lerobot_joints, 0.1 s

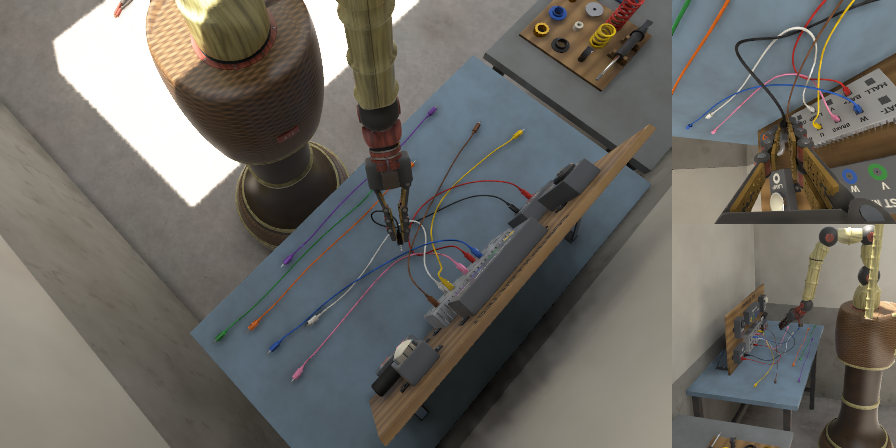R joints -24 5 77 89 49 -39 1, 550 82 174, 68 -23 -69, 43 89 14, 12. Torso joints 421. Base. Camera 679 -134 1046, -25 12 -96, 55 83 -4
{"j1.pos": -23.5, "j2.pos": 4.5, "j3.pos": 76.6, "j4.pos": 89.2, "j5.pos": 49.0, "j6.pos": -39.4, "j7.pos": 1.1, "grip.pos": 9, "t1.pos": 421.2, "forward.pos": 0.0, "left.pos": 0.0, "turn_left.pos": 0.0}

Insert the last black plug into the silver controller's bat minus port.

{"j1.pos": -26.1, "j2.pos": 4.9, "j3.pos": 75.3, "j4.pos": 88.4, "j5.pos": 44.0, "j6.pos": -36.9, "j7.pos": -2.3, "grip.pos": 0, "t1.pos": 421.1, "forward.pos": 0.1, "left.pos": 0.0, "turn_left.pos": 0.0}
